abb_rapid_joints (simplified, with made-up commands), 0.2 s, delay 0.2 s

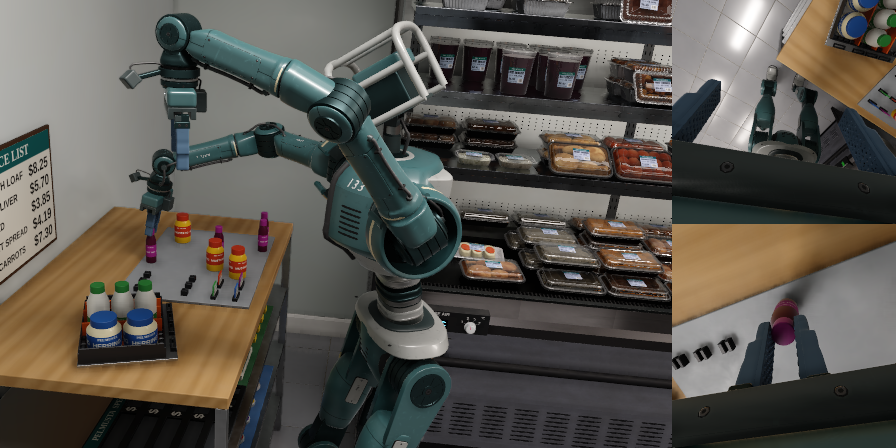R joints 92 68 -108 66 -87 65 -155, 509 -564 109, 17 -9 -98, -45 -89 0, 20. L joints 145 11 -127 55 -35 106 -146, 481 124 520, 0 0 -100, 0 -100 0, 110. Torso joints 473. Base. Camera 573 1338 850, -29 -89 -35, -96 28 7
T_ROB_R: MoveAbsJ [91.8,68.0,-108.1,65.7,-87.4,65.1,-154.8], v10, fine, tool0;
T_ROB_R: g_MoveTo 19.7;
T_ROB_L: MoveAbsJ [144.7,10.9,-127.4,55.4,-35.0,105.5,-146.3], v10, fine, tool0;
T_ROB_L: g_MoveTo 110.0;
Set_torso [473.2];
Set_base [0.0,0.0,0.0];

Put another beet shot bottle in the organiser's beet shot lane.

T_ROB_R: MoveAbsJ [95.4,66.5,-106.6,73.7,-90.7,69.9,-147.2], v300, fine, tool0;
T_ROB_R: g_MoveTo 16.6;
T_ROB_L: MoveAbsJ [144.6,10.9,-127.4,55.3,-35.1,105.5,-146.4], v10, fine, tool0;
Set_base [-0.1,0.0,0.0];
